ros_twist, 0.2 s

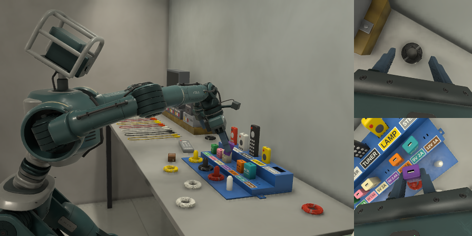R 613 -71 127, 40 -9 -91, -23 -97 0, 31. L 645 544 56, 41 23 -88, 49 -87 0, 76. Base. Camera 347 -1254 463, 7 98 -19, 100 -7 2

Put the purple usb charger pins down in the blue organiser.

right_twist: {linear: {x: 0.066, y: 0.132, z: -0.029}, angular: {x: -0.06, y: -0.45, z: 0.54}}
right_gripper: {position: 0.000}
left_twist: {linear: {x: -0.002, y: -0.001, z: -0.003}, angular: {x: 0.00, y: 0.00, z: 0.00}}
left_gripper: {position: 0.076}
cmd_vel: {linear: {x: 0.000, y: 0.000}, angular: {z: 0.00}}
